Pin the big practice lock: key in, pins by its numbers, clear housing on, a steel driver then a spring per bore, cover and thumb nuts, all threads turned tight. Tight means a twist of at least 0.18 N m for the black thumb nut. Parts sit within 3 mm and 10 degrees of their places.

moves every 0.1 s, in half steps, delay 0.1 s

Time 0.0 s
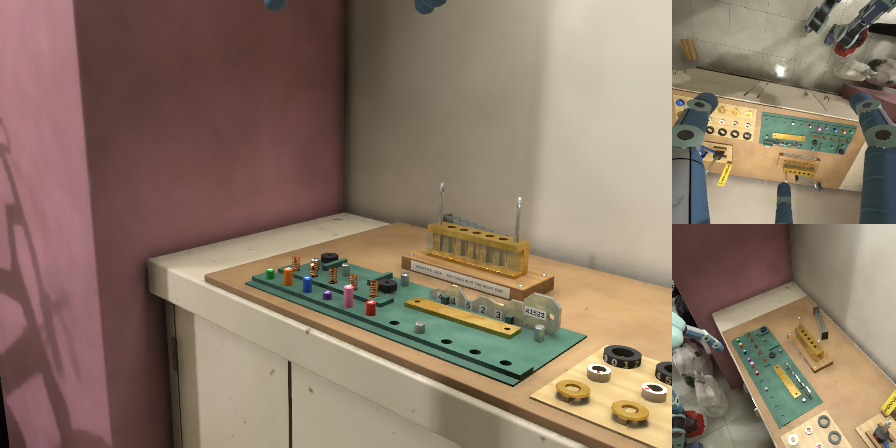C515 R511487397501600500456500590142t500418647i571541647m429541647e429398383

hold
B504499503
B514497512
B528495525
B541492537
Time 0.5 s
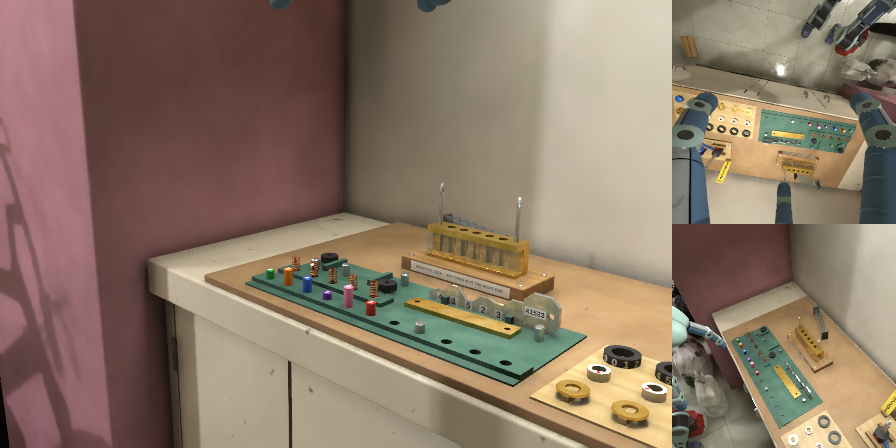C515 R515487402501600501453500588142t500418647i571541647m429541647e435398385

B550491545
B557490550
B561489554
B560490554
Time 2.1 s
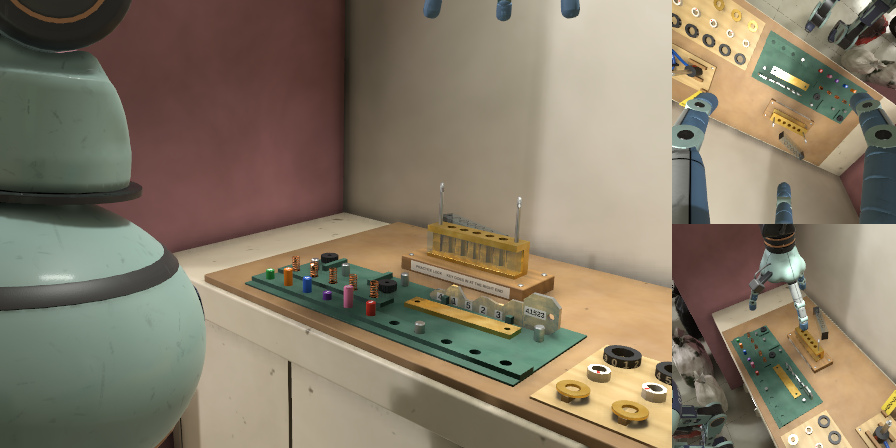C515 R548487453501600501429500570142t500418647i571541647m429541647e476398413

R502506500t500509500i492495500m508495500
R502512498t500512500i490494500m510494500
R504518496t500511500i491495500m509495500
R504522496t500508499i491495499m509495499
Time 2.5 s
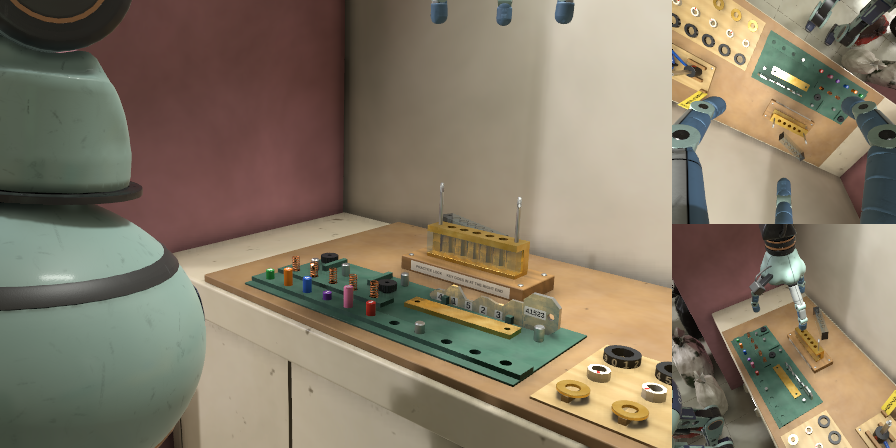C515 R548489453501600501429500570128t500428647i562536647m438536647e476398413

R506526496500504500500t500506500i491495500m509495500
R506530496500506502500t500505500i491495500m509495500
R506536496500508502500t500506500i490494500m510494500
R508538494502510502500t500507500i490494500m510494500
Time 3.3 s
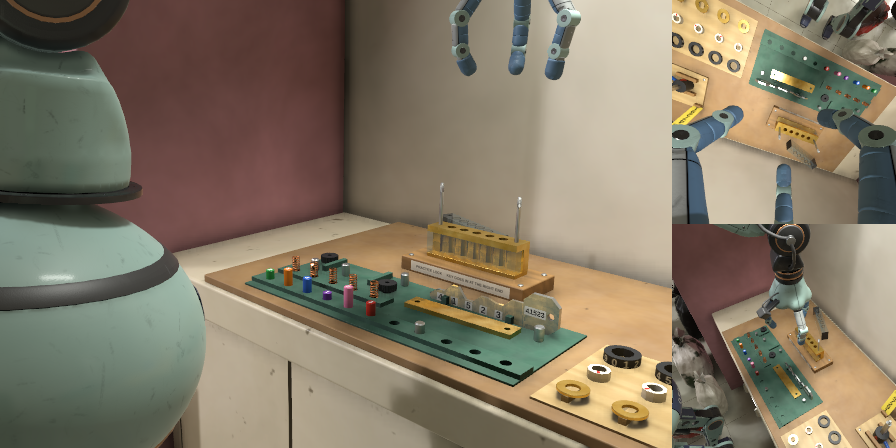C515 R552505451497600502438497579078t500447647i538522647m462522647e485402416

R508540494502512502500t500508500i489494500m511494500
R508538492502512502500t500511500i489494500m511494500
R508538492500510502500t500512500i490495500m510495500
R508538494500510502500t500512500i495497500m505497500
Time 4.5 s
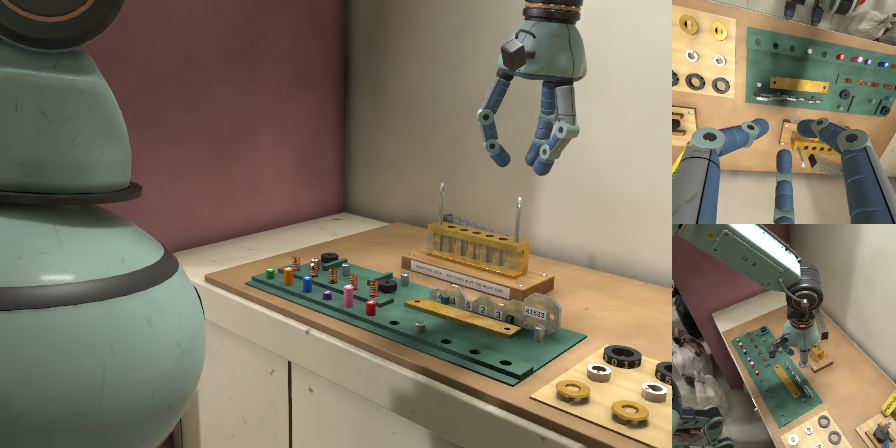C515 R557530447492599506460491591035t500474646i522513647m478513647e500413419

R508538494502510502500
R508540494502512502500
R508540494502512502500
R508540494502510502500
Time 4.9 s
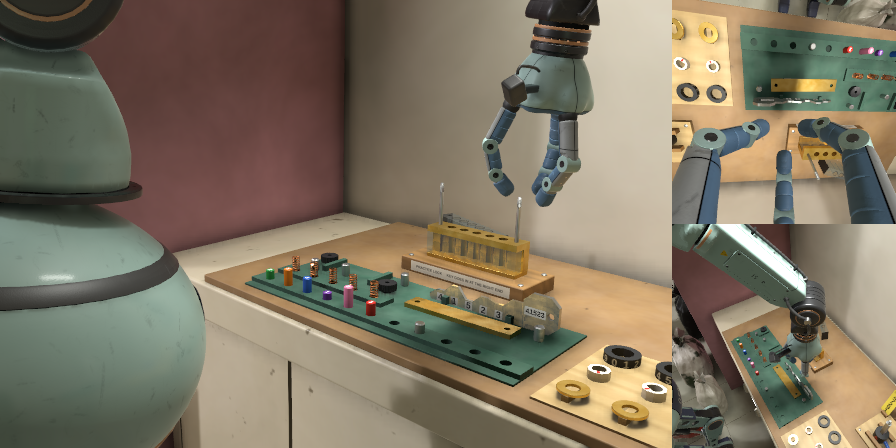C515 R559539446491599508468489594035t500474646i522513647m478513647e506418420

R508538494502510502500
R508540494502512502500
R508540492502512502500
R508538492502510502500
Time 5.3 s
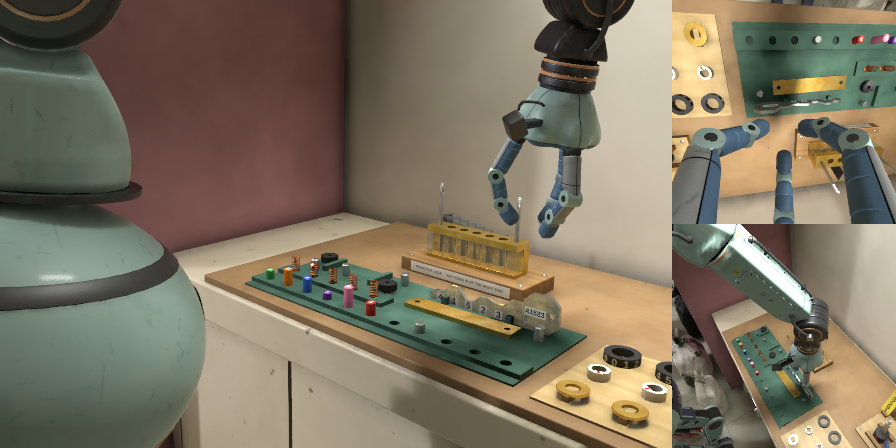C515 R561548445490599511476487596035t500474646i522513647m478513647e511423420

R508538494502510502500
R508538494502510502500
R508538494502510500500
R506534494502508500500
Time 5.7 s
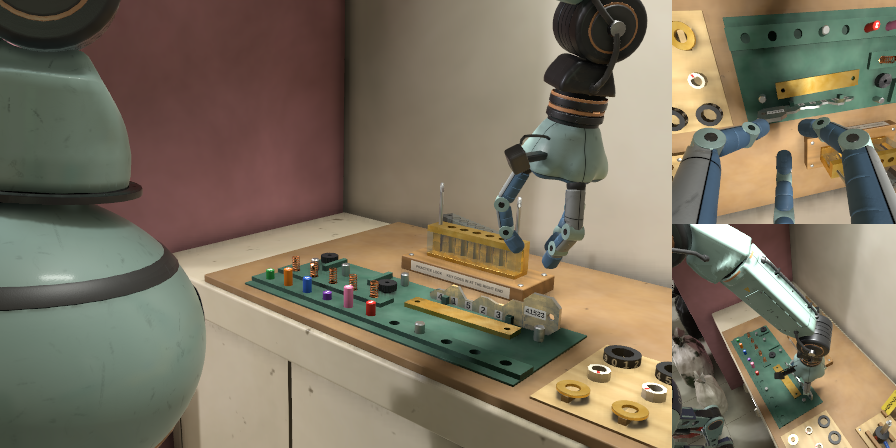C515 R563556444489599513484486598035t500474646i522513647m478513647e516428420

R506528496
R506524496
R504518498
R502514498
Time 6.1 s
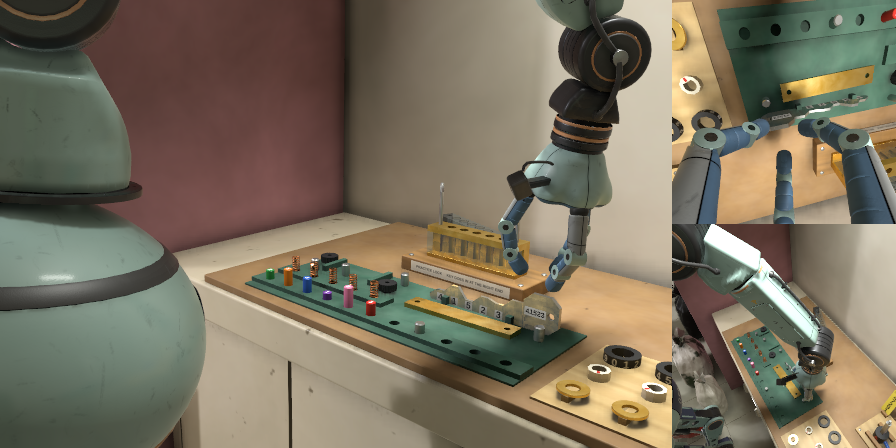C515 R564561443489598514485485598035t500474646i522513647m478513647e518432420

hold
hold
hold
R500514500
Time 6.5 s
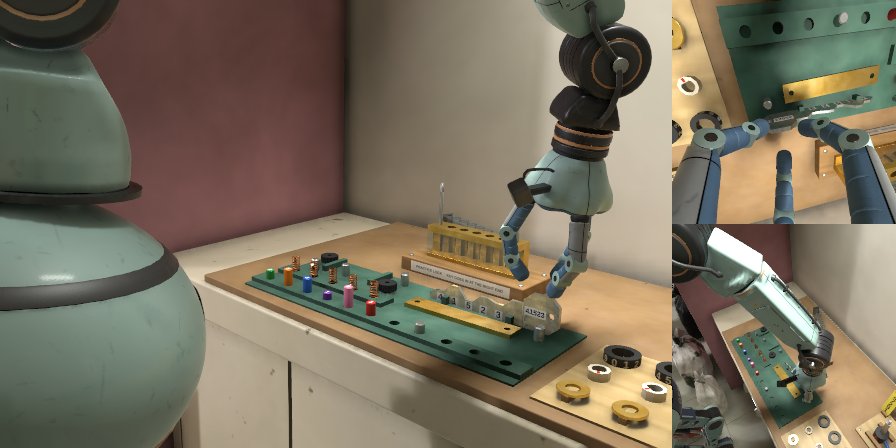C515 R564562443489598514485485598035t500474646i522513647m478513647e519433420

R500528498500502500500
R500534498
R500532498
R500524500
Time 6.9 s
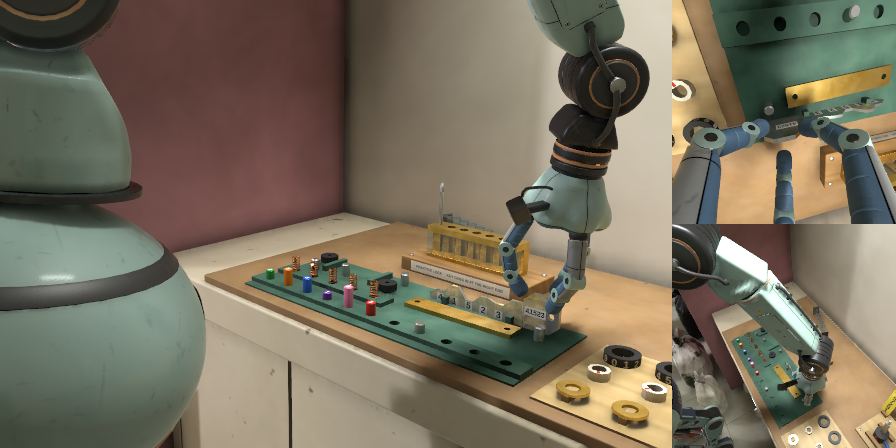C515 R564569442489598514486485598035t500474646i522513647m478513647e522437421

R500516500
R500508500500500500500
hold
hold
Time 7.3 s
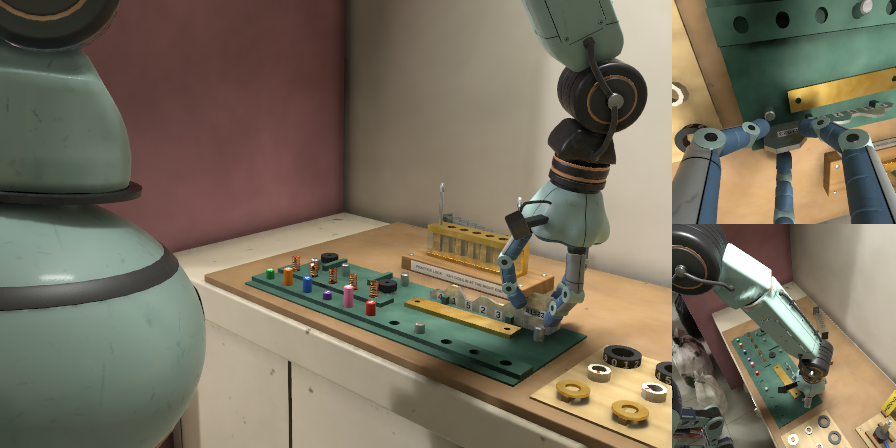C515 R564571442489598514486485598035t500474646i522513647m478513647e523439421

hold
Rt500505500i496497500m504497500
hold
Rt500505500i496497500m504497500
Rt500505500i495498500m505498500
Rt500504500i495498500m505498500
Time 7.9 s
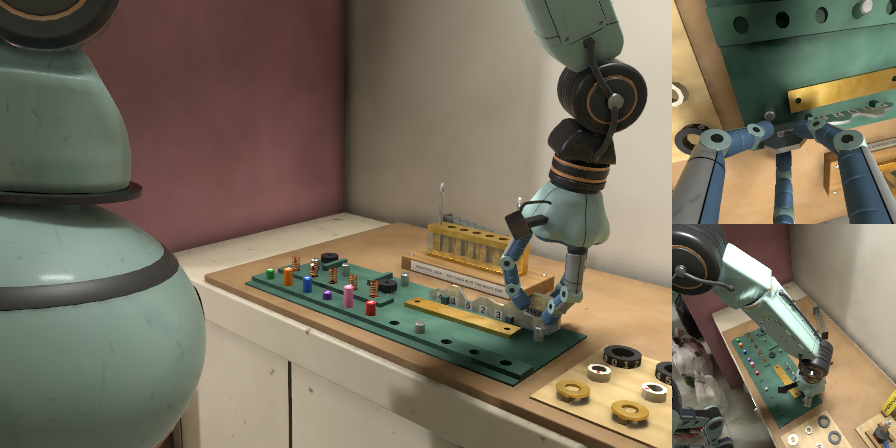C515 R564571442489598514486485598024t500480646i518510647m482510647e523439421

Rt500505500i495498500m505498500
Rt500505500i495497500m505497500
Rt500505500i495497500m504497500
Rt500505500i495497500m505497500
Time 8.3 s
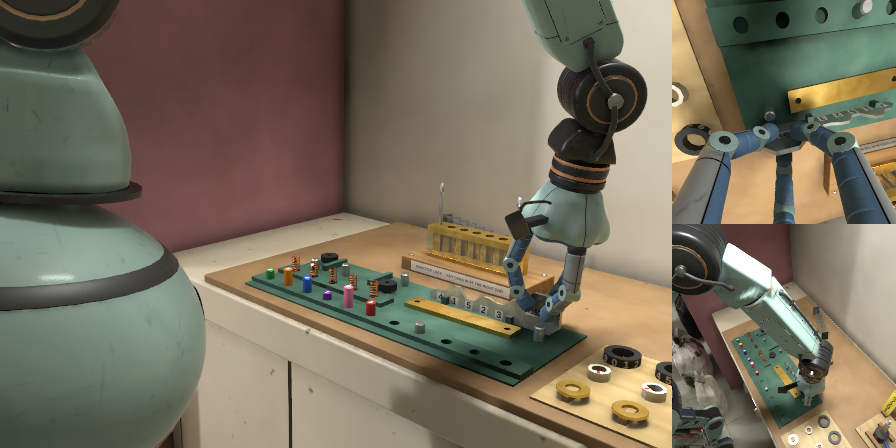C515 R564571442489598514486485598013t500486646i513507647m488507647e523439421

Rt500505500i494497499m500500499
Rt500505500i494497499m500500499
Rt500505500i493497499
Rt500505500i494498499
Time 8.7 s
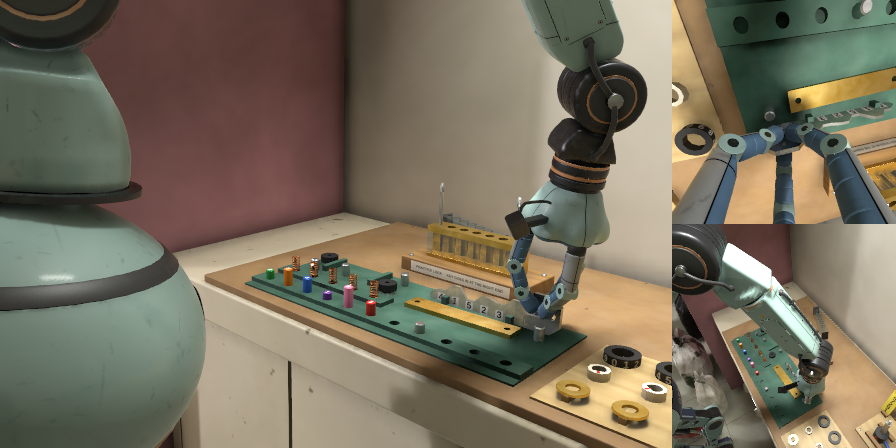C515 R564571442489598514486485598006t500492647i509504647m487508647e523439421

Rt500505497i491496495m509495496
Rt500517489i477488482m524486484
Rt500526480i466482467m535480470
Rt500528478i465481464m536479466
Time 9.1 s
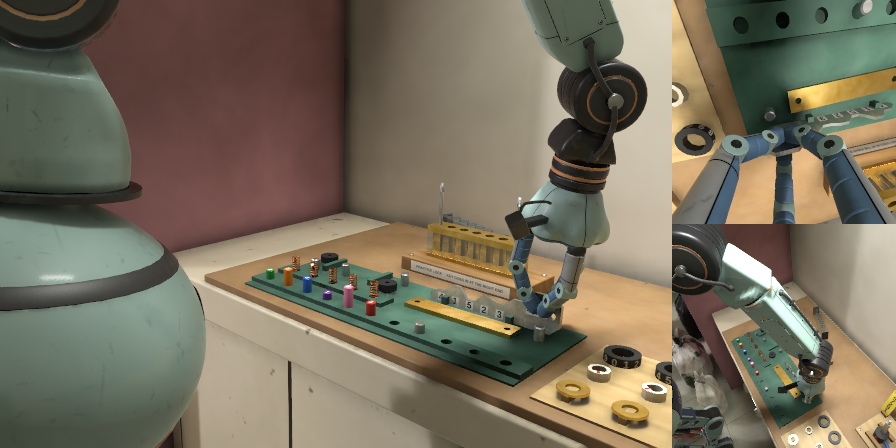C515 R564571442489598514486485598001t500494646i506502646m489507646e523439421

Rt500523483i470484472m530482474
Rt500519487i474486478m526484480
hold
hold
R502480500
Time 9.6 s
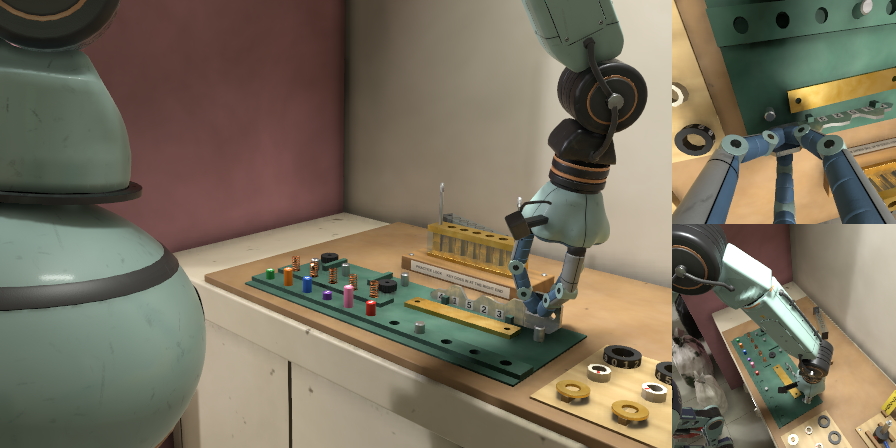C515 R564571442489598514486485598000t500494645i506502646m490507646e523439421

R502460500500502500500
R510460494500510498500
R522470488500522496500
R544478479502542494500t500521486i472485476m528483478
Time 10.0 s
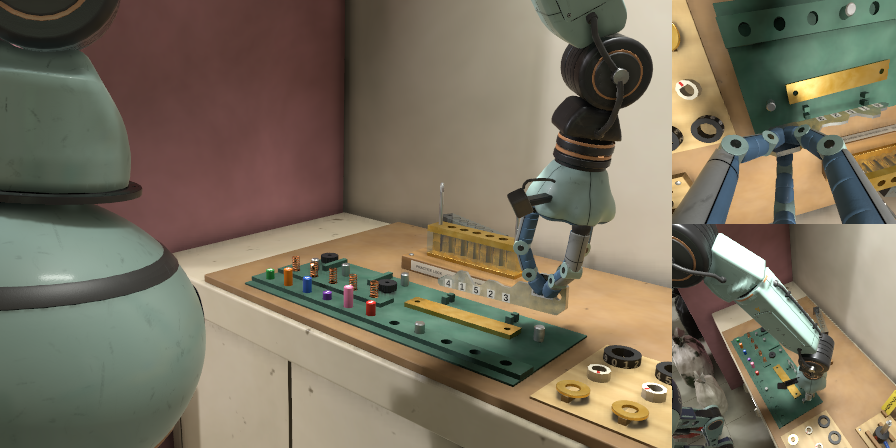C515 R566564442491599514491485599000t500494645i506502646m490507646e520435420

R558484471502558490500t500523483i469484471m531481474
R556488471500554490500t500526480i467482467m533480470
R542492479500538494500t500527479i465482465m534479468
R524498488500520496500
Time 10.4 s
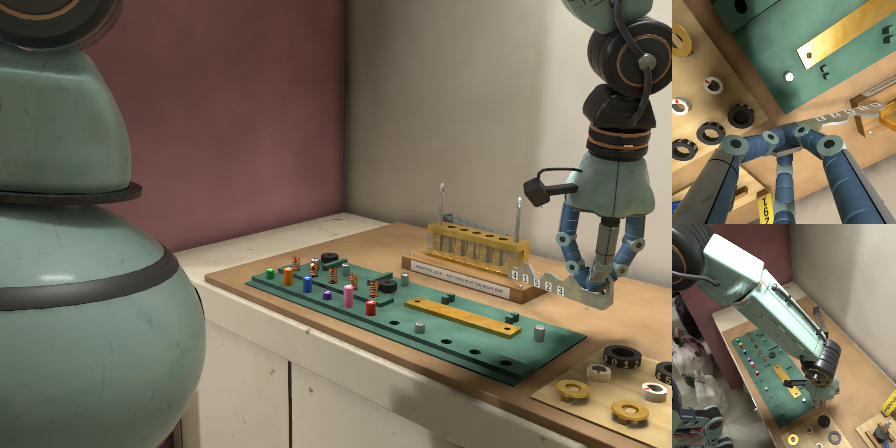C515 R577561436503599516526484595000t500495645i506502646m490507646e521433416

hold
R500500500
hold
R500500500502500500500
R500504502508498502500
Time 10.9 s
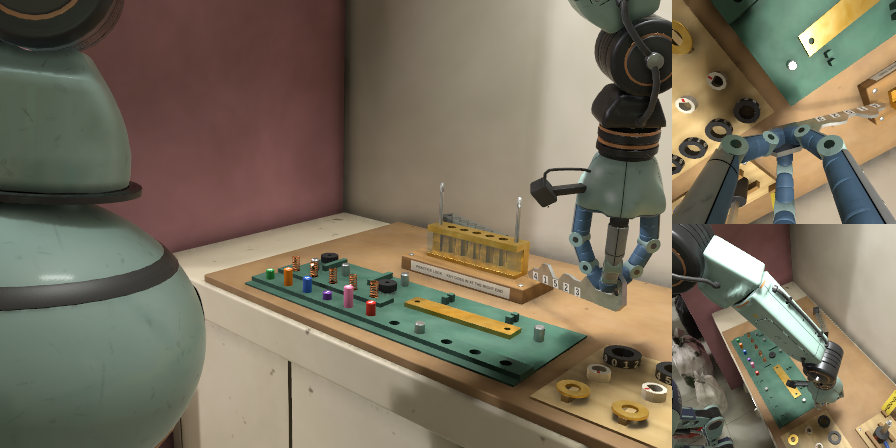C515 R579561435505599516531483593000t500495645i506502646m490507646e521433415

R498508502512496502500
R498506506
R496502512504500500500
R496500516
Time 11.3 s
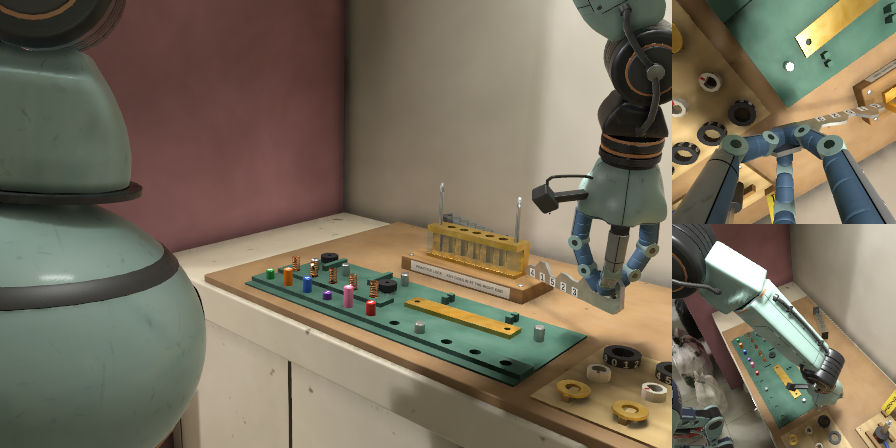C515 R579562437503598522530478593000t500495645i506502646m490507646e522434414

R496498514
R496498512
R496500510
R498500510
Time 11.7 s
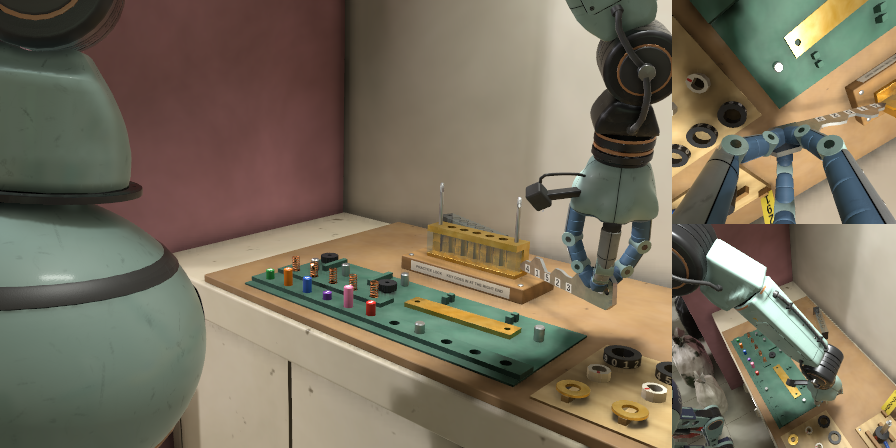C515 R578562440503597522530478593000t500495645i506502646m490507646e522434416

R502500512500498500500
R516500512500488502500
R530502516500478504500
R538506523502470504500
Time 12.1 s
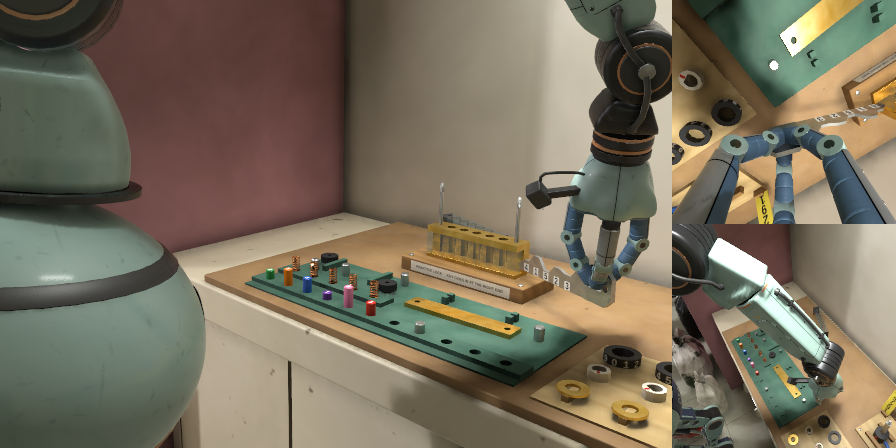C515 R580562442501597522525478594000t500495645i506502646m489506646e523437417

R536506525502470504500
R522504516502480502500
hold
hold
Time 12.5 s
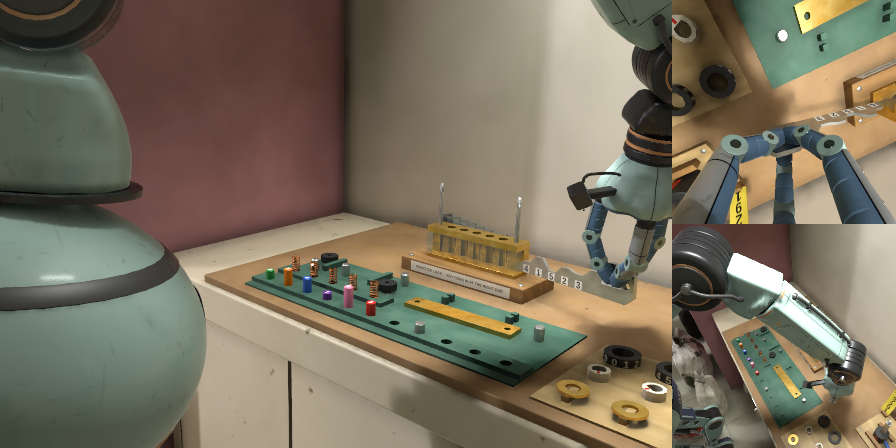C515 R586562445495597522509478597000t500495645i506502646m490506646e526443417

hold
R512506514500490504500
R522508524500480508500
R520508528500476506500
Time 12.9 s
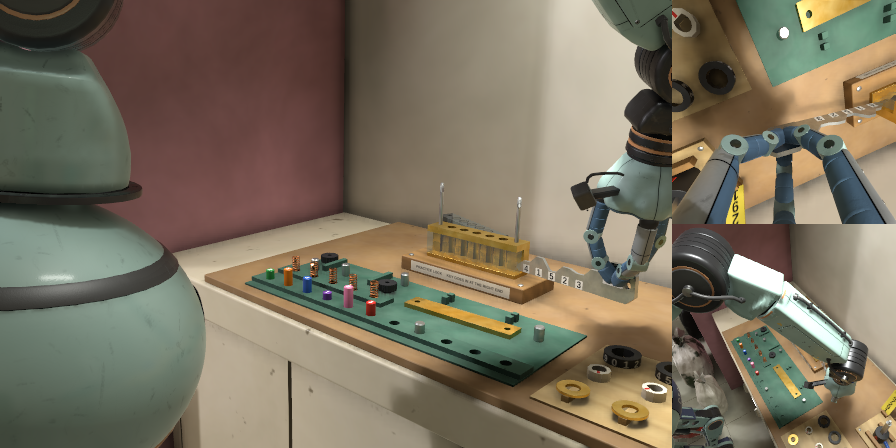C515 R588563447492597522504478598000t500495645i506502646m490506646e528448418

R514506528500478502500
R506504530500482500500
R497502532502486500500
R485502532502492500500
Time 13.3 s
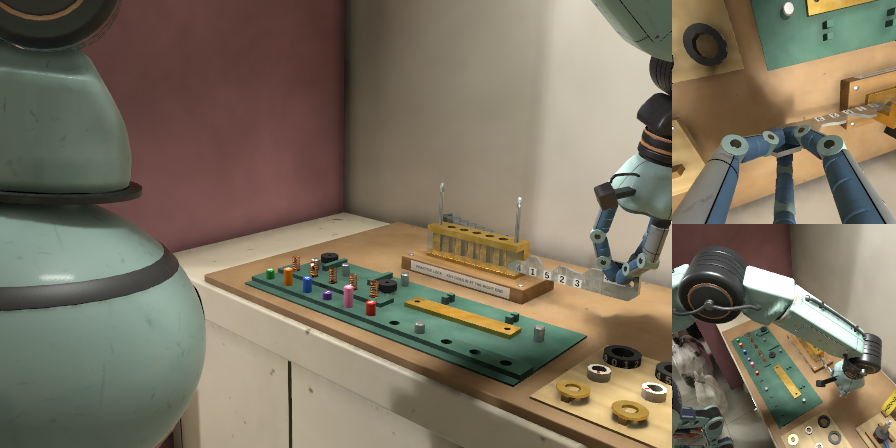C515 R590564453487597520490479597000t500495645i506502646m490507646e530453422

R473500532
R465498535
R463498537
R461500539
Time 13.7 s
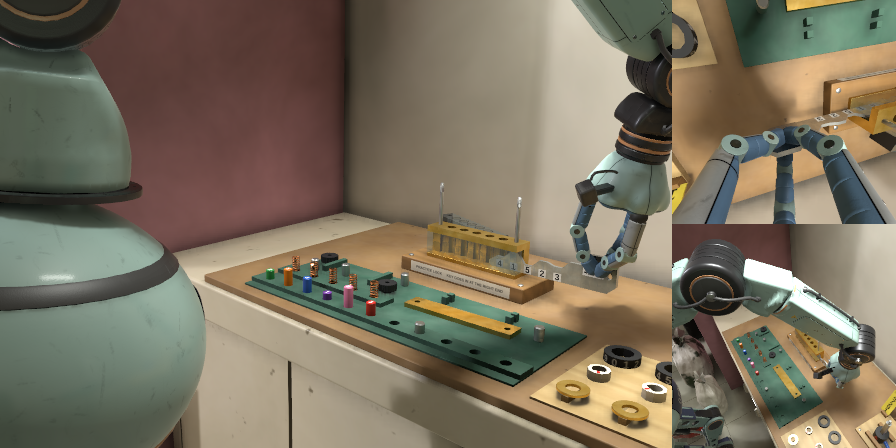C515 R583564461487597520488478597000t500495645i506502646m490507646e527450426

R461500537
R461500537t500524482i468483469m532480471
R465498535t500519487i473486477m527483479
R472500530i474486478m526484480
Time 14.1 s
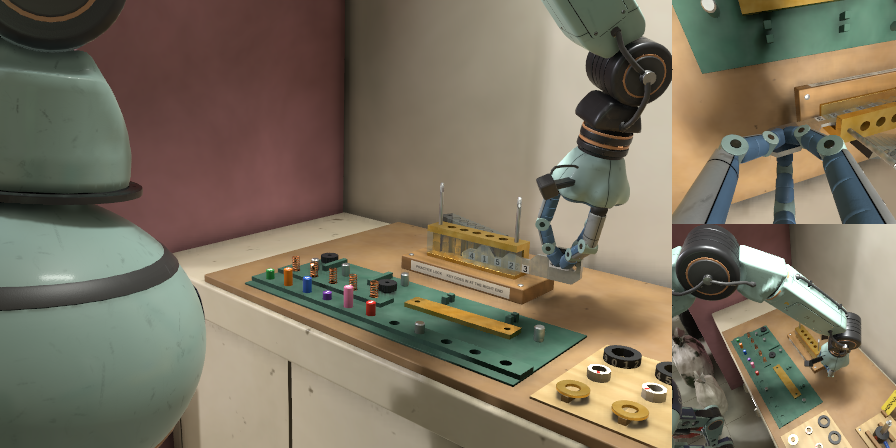C515 R575564469487597520488478597000t500495645i506502646m490507646e523446431

R478500524
R484498518
R490498510t500522485i471485474m529482476
R494500506t500524482i468483469m532480472
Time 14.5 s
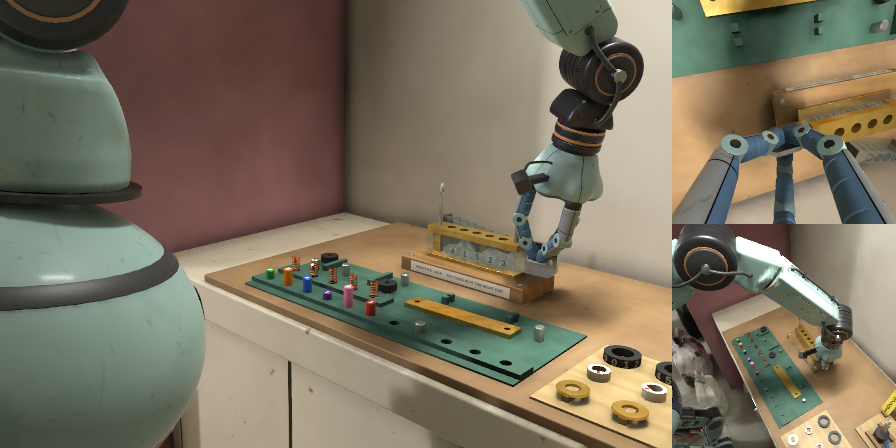C515 R571564473487597520488478597000t500494645i506502646m490507646e521445433

R496500504t500527480i465482465m535479468
hold
Rt500527479
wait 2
Rt500515491i480489485m520488487
R498500502t500500501i499500500m501500500
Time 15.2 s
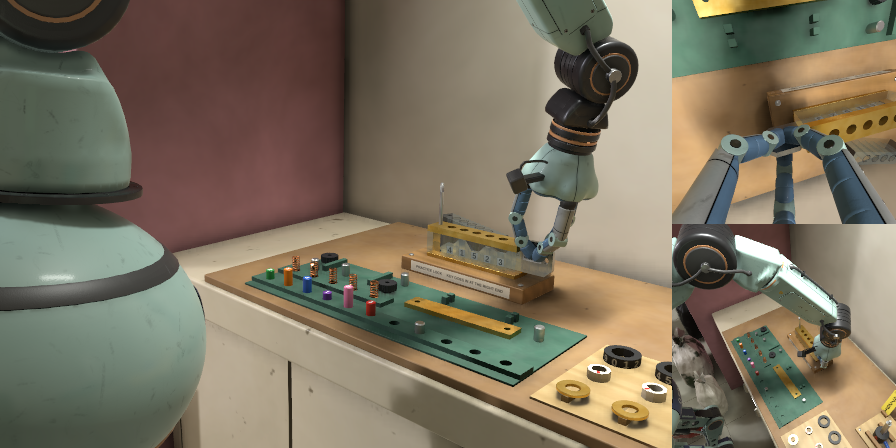C515 R570564474487597520488478597000t500495645i506502646m490507646e521445433

Rt500498500i502501500m498501500
Rt500496499i503502499m497502499
Rt500490499i509506499m493505499
Rt500490501i509506500m491505500
